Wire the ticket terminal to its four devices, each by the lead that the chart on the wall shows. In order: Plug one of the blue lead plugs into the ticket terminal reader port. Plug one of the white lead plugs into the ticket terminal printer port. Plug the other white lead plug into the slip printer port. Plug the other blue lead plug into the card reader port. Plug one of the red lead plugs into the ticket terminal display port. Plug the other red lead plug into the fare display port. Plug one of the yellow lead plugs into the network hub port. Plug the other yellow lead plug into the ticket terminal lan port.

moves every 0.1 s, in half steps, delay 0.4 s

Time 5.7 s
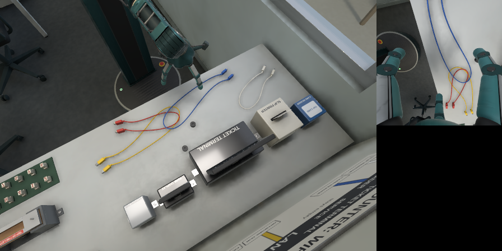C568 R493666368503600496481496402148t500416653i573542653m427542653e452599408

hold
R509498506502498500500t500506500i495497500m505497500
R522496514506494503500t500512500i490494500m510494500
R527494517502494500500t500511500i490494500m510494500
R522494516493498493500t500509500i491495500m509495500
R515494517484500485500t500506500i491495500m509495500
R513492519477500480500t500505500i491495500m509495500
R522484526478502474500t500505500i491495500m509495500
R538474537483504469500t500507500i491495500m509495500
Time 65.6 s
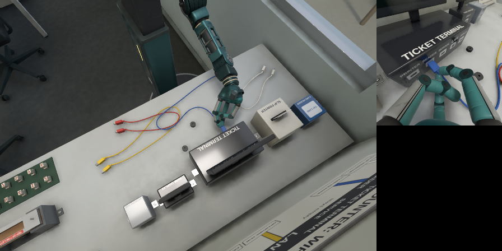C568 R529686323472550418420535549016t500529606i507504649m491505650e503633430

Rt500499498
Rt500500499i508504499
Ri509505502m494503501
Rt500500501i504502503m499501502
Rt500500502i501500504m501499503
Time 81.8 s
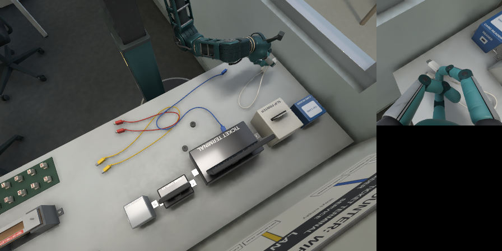C568 R579669384571571499457542420014t500529604i506504650m492504653e492664417

R466488496500532480500
R467490494500532480500
R465492492500532480500
R463492489497532481500
R463492489497534483500
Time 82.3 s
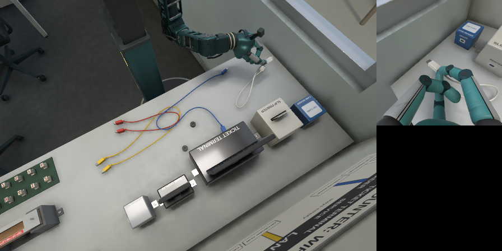C568 R570665382581554476446551433014t500529603i506504650m492504653e478665435

R463494489496536487500
R462496485496536489500
R462498483494536491500
R461502481493536493500
R459504477492536497500
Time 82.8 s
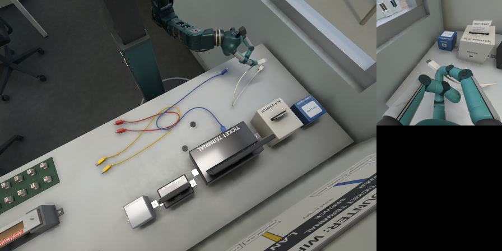C568 R560662378577540450437559450013t500529604i506504650m493504653e466661451

R460506473492538499500
R463508471491538503500
R463510469491536506500
R465512467490536508500
R469516466492536509500
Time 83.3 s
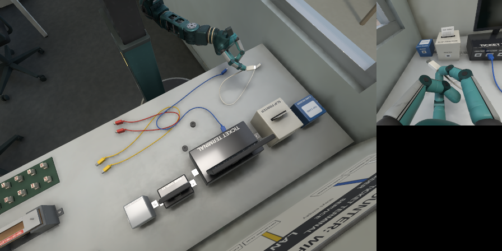C568 R549662372558532425426560469014t500529603i506504650m493504653e455657455

R476518465494536509500
R478520464494538511500
R480522462496538511500
R482522462498536512500
R487526461500536514500
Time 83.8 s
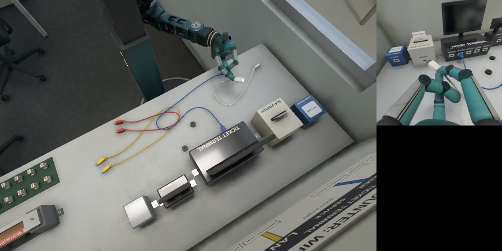C568 R539666362528529408416553491013t500529604i506504650m493504653e451658447

R491528460501536514500
R494530456503534515500
R496534455503532515500
R500536453506528513500
R506536456506522513500
